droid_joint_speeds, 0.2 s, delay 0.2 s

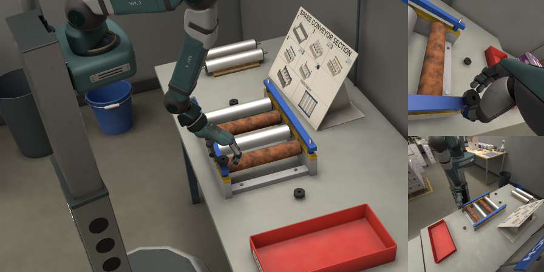R joints 46 72 133 -62 0, 300 -228 142, 0 0 -100, 69 -72 0, 39, tips 16 22 124, 23 75 125, 6 77 124. Torso joints 936. Base. Camera -205 -1425 1220, 28 75 -60, 89 -44 -12

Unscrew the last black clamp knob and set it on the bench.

[0.00, 0.00, 0.01, -0.01, 0.00, 0.48, -0.002, -0.009, 0.003, 0.000, 0.000, 0.000, 0.000, 0.000, 0.000, 0.000, 0.000, 0.000, 0.00]
